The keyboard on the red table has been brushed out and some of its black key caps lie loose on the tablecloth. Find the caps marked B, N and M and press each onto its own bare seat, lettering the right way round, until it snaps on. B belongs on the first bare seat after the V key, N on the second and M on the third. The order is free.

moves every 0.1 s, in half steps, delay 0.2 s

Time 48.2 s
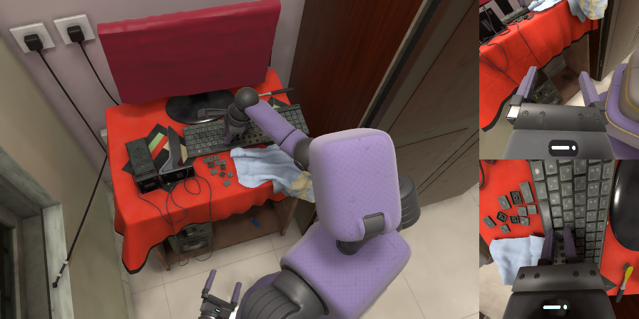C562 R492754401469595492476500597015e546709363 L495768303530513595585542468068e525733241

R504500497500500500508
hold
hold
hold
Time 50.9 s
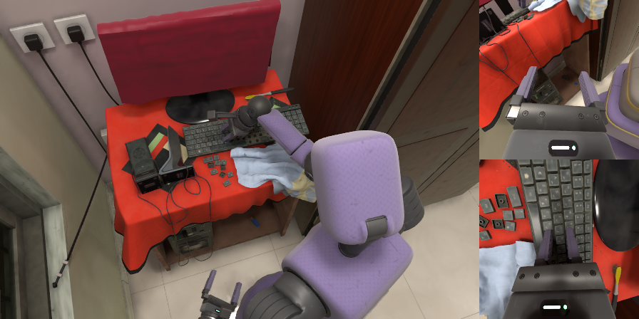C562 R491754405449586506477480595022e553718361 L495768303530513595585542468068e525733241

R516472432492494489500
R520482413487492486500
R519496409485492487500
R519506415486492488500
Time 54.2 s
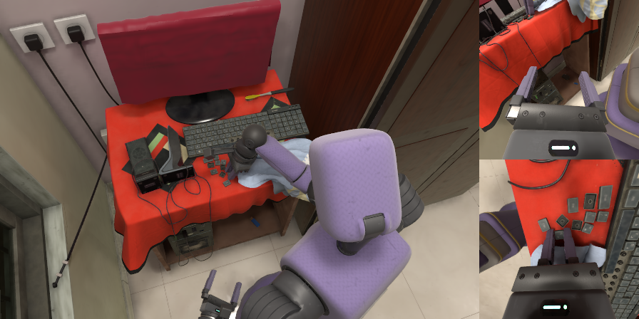C562 R495759374465593488466500594015e556729348 L495768303530513595585542468068e525733241

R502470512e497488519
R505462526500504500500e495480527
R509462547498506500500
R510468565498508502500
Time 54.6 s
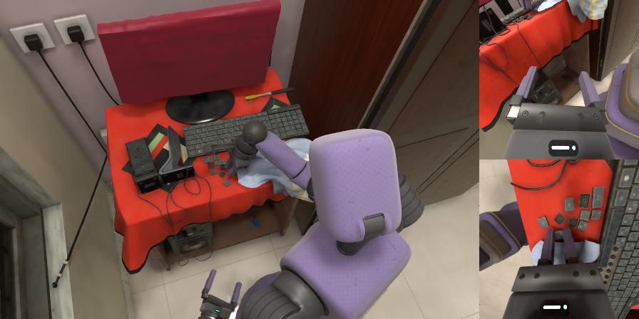C562 R495754376465593488467500594015e556728350 L495768303530513595585542468068e525733241

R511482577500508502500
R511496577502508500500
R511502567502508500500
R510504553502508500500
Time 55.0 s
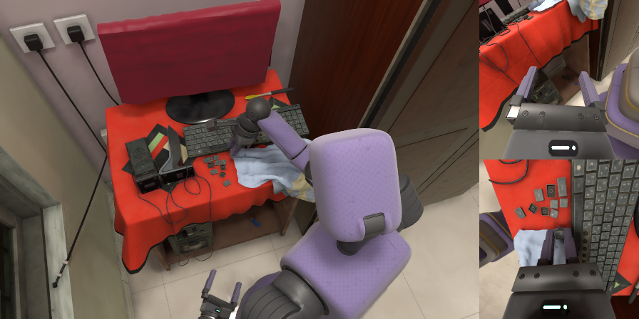C562 R497749391464593489472501596015e554721358 L495768303530513595585542468068e525733241

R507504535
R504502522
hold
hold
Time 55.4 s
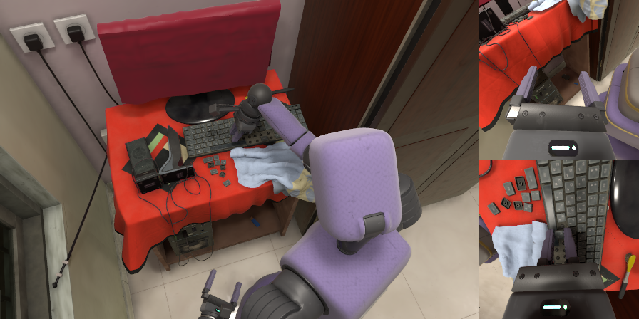C562 R498750401464593491476501597016e552714364 L495768304530513595585542468068e525733241

hold
hold
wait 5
R498504498
R493510497500502500500
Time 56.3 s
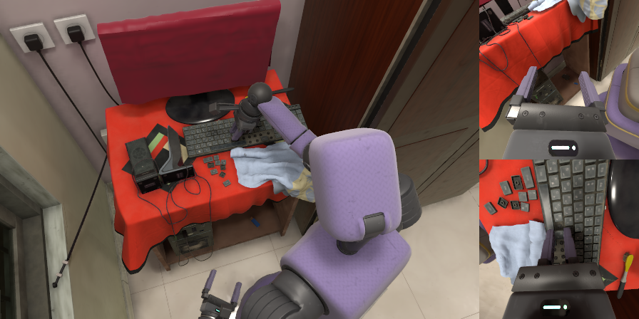C562 R498750402464593491476500597015e552713364 L495768303530513595585542468068e525733241

R493512495
R495514495
R499512496
R502508498
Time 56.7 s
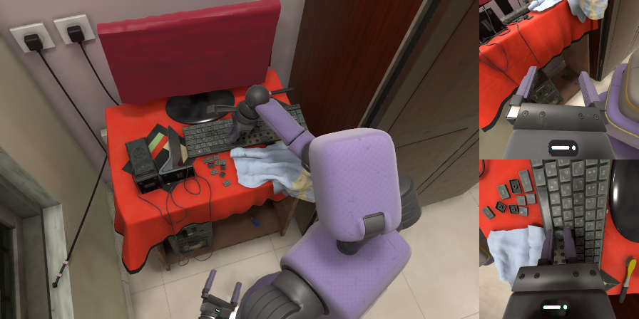C562 R496753402464593491477500597015e551713364 L495768304530513595585542468068e525733241

hold
R502500498500500502510
R502498498500500502508
R504498497500500500500
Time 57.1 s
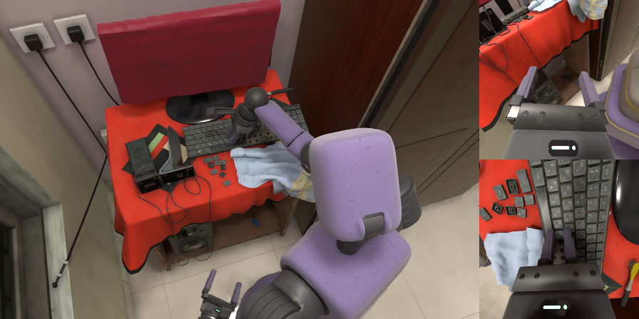C562 R496754402464593491477500597015e551713364 L495768303530513595585542468068e525733241

hold
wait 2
R502492500502500502500
R502488500
R501488504507500507500
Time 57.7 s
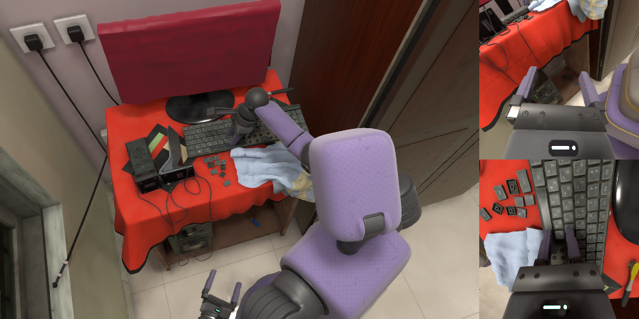C562 R496754402464593491477500597023e551713364 L495768303530513595585542468068e525733241

R500492508512500510500
R500494510517498513500
R498494513519498515500
R498496511515500513500
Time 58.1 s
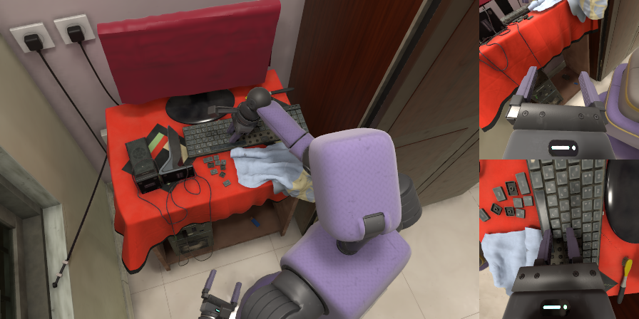C562 R496753403460591496477494597023e552715363 L495768303530513595585542468068e525733241

R499500506510500510500
R500506502507500505500
R502512500
R502514500500500502500
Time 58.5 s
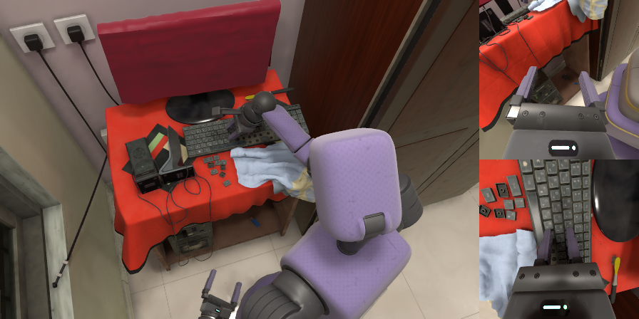C562 R495752405451587506477481596023e556719361 L495768303530513595585542468068e525733241

R502516498
R502520498
R502522498
hold
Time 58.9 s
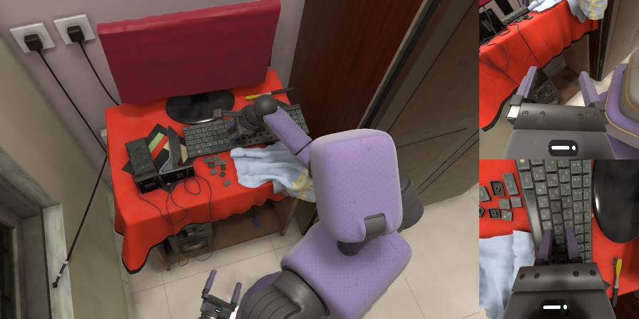C562 R495754406450586507478479595022e556720361 L495768303530513595585542468068e525733241

hold
R502514498
R501504496
R500488488495504495500
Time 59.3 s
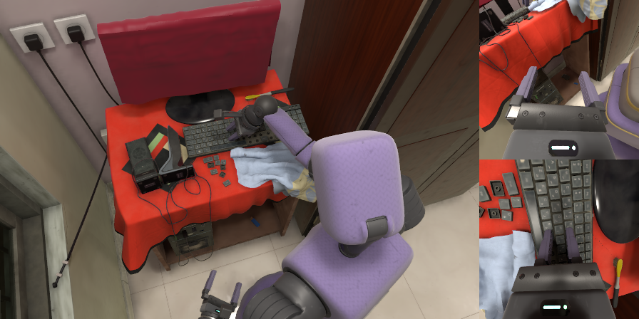C562 R495754406449586507478479595022e556719361 L495768303530513595585542468068e525733241

R499474474489508494500
R498474458482514493500
R498482447476518492500
R495494440472520493500
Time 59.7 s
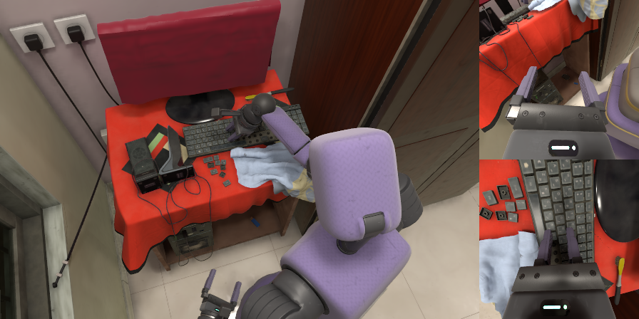C562 R495752403452588504480484597023e555720360 L494768304530513595585542468068e525733241

R494500438472520491500
R495502440474518491500
R496504446478516492500
R496504458483512495500
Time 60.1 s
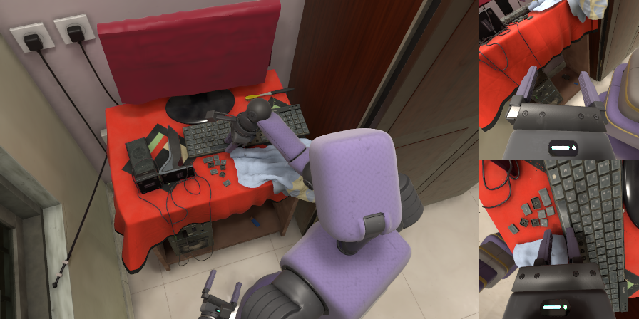C562 R494750391458590494494504600023e552722356 L495768303530513595585542468068e525733241

R498504470485508497500
R500502480489506498500
R500500488496504499500
R500498492498502498500
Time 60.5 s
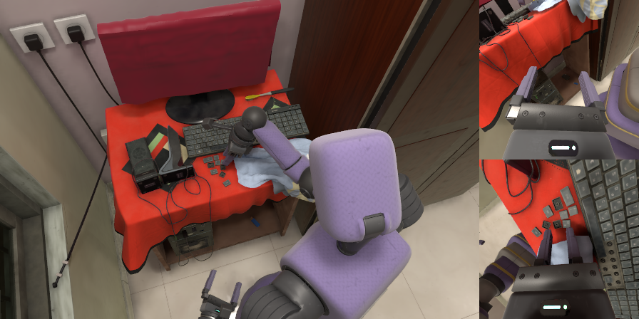C562 R492751382461591485505518598023e550724352 L495768303530513595585542468068e525733241

hold
hold
hold
R498504498
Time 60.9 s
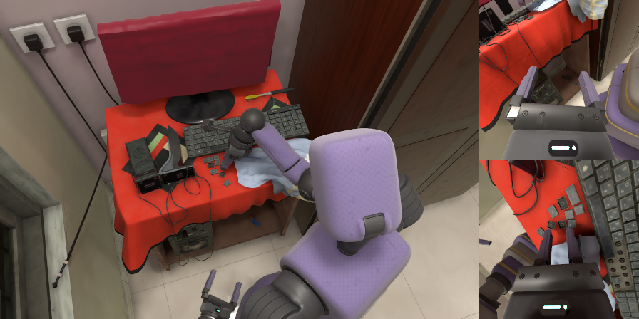C562 R492751380462591483507521598023e550724351 L495768303530513595585542468068e525733241

R493510497
R489516498
R489518498
R494514499500502500500
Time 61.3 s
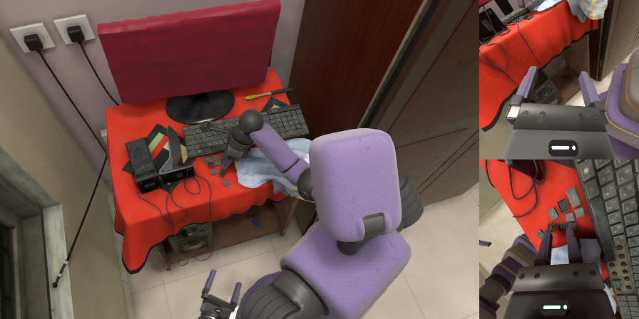C562 R491753380462591483507521598023e549724350 L495768303530513595585542468068e525733241

R498510498
R500510498
R502508498
R504504499
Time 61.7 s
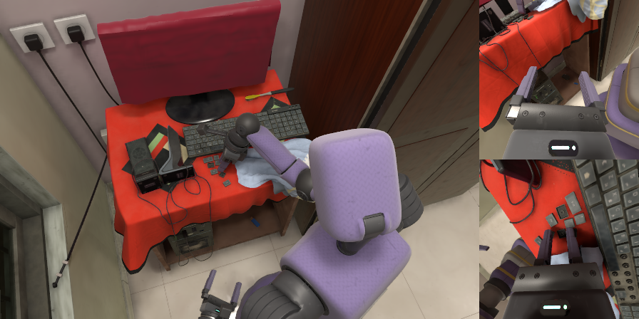C562 R489756380462591484508521597023e548723350 L495768303530513595585542468068e525733241

hold
R506502499
R510502500e509502506
R512502500
R513502502
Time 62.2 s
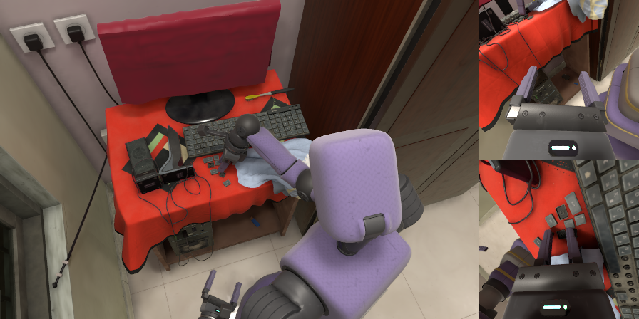C562 R489757380461591484508521598022e548724350 L495768303530513595585542468068e525733241

R513502502
R513502502
R512502500
R512502500
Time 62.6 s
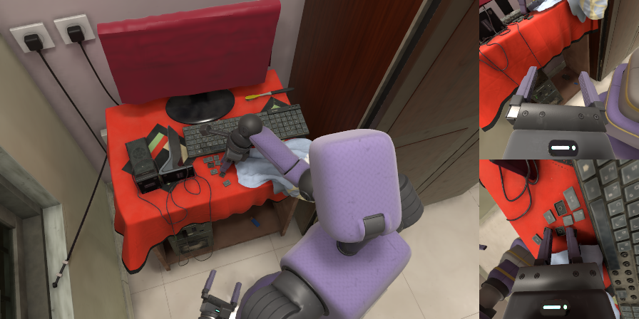C562 R491757380461591484508521598022e550725351 L495768303530513595585542468068e525733241

R510496500500500500500
R506490501
R505484503506500499500
R507484507512500500500
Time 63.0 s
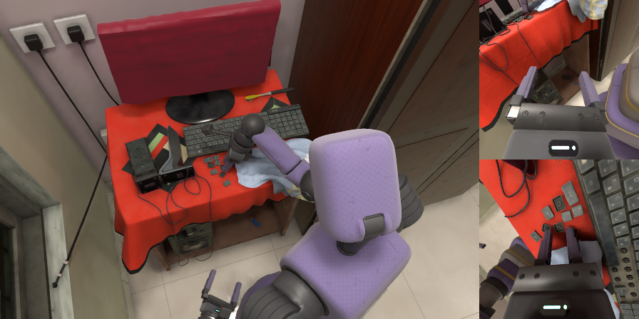C562 R493757380461591484508521598023e551725351 L495768303530513595585542468068e525733241

R512488510518500499500
R512492512520500498500
R510494510518500499500
R510494508514500499500
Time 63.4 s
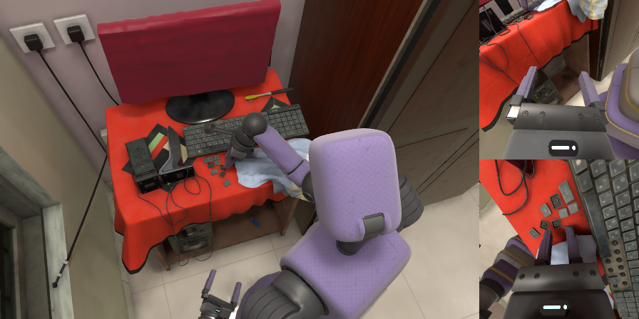C562 R494754382462592492508512599023e553726350 L495768303530513595585542468068e525733241

R507496505508500499500
R505498503504500499500
R502498502504500499500
hold
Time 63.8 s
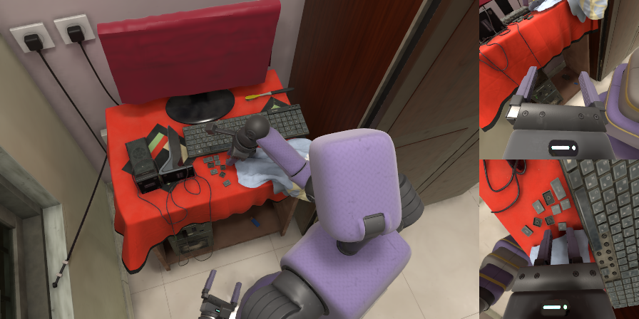C562 R495753384463593501508502600023e554727350 L495768303530513595585542468068e525733241

hold
hold
R498506502
R495514505
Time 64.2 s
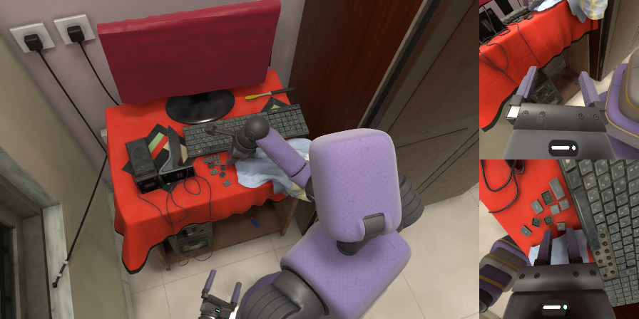C562 R495753384463593503508500600023e555727350 L495768303530513595585542468068e525733241

R494516503
R496516503
R498516502
R500512500
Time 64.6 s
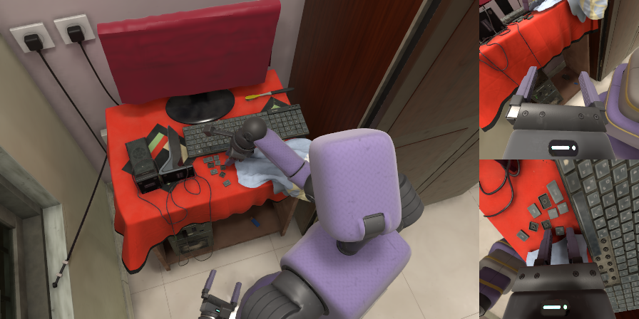C562 R494756385463593503508500600023e554727350 L495768303530513595585542468068e525733241

R502506500
hold
hold
R502498500500500500489
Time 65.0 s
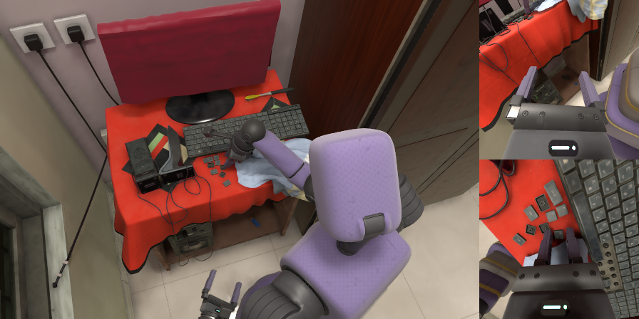C562 R494759385463593503508500600023e554727350 L495768303530513595585542468068e525733241

hold
hold
hold
hold
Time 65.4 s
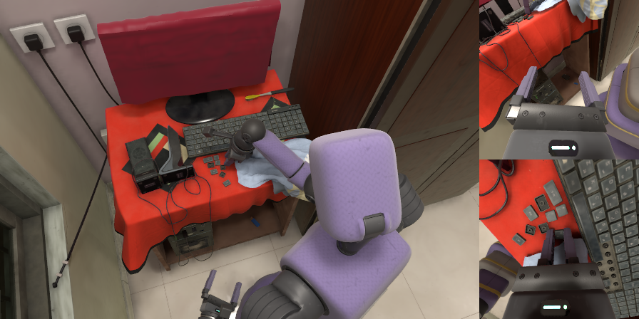C562 R494759386463593503508500600015e554727350 L495768303530513595585542468068e525733241

R502498498500500502495
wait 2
R504490499
R505480503500498500500
R508464513500492500500
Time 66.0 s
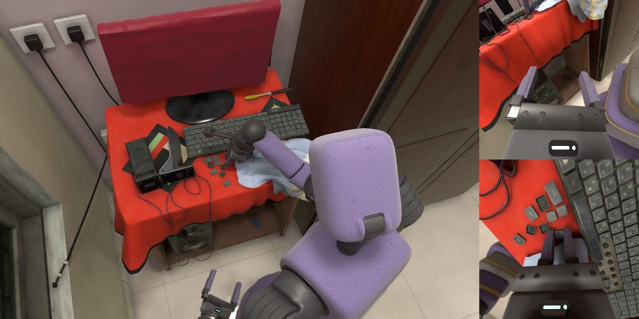C562 R493759385462593503508500600015e554727350 L495768303530513595585542468068e525733241

R515454524500484500500
R524462542500476500500
R531478557500470500500
R531492557500472500500
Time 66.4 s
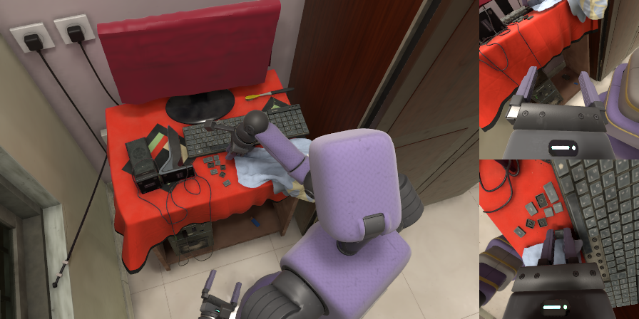C562 R495752388462593501501500600015e554725353 L495768303530513595585542468068e525733241

R527500548500478500500
R520502533500484500500
R512502518502490500500
R505500507
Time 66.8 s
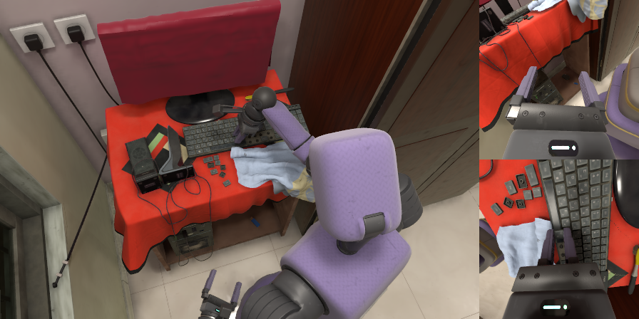C562 R501749400463593492481501598015e555717363 L495768304530513595585542468068e525733241

hold
R502498498500500500500
hold
hold
hold
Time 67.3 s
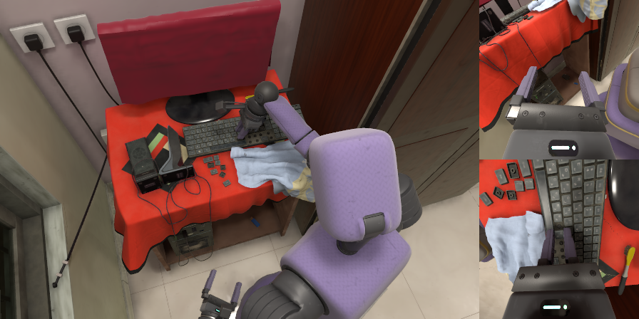C562 R502750403464593491477500597015e555715364 L495768304530513595585542468068e525733241

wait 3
R499506496
R495512495
R495514495
R495512497
R500510498
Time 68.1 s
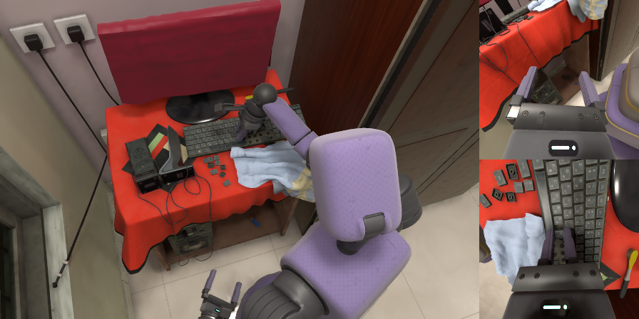C562 R501752403464593491476500597015e554715364 L495768304530513595585542468068e525733241

R502508498
hold
R502500498500500500510
R502498498500500500508
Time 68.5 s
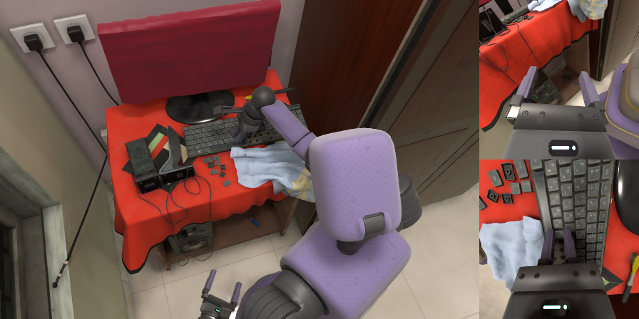C562 R501754403464593491477500597015e554715364 L495768304530513595585542468068e525733241

hold
hold
hold
hold
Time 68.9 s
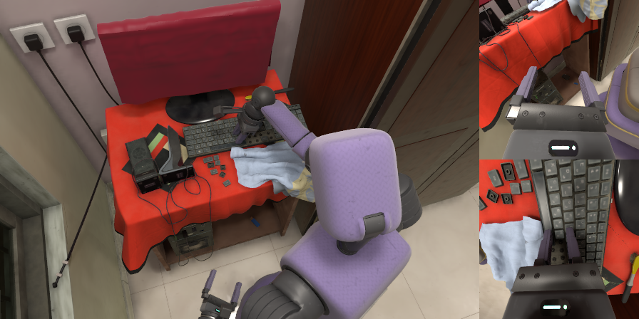C562 R501754403464593491476500597022e554715364 L495768304530513595585542468068e525733241

R502494500500500502500
R502488500503500504500
R501488504507500507500
R500490508512500510500
R498494511517500513500
R498494511519498515500
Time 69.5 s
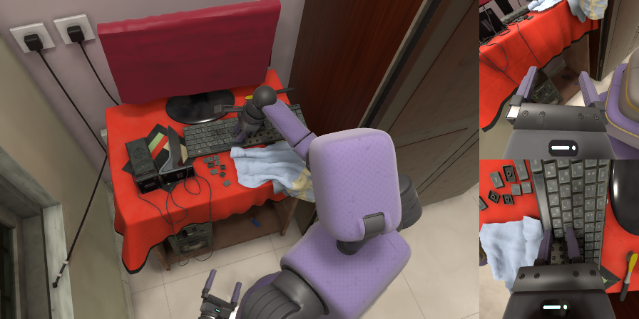C562 R500753403461592494477497597023e555716363 L495768304530513595585542468068e525733241

R498496509517498513500
R499500506512500510500
R501508504
R500512500502500502500
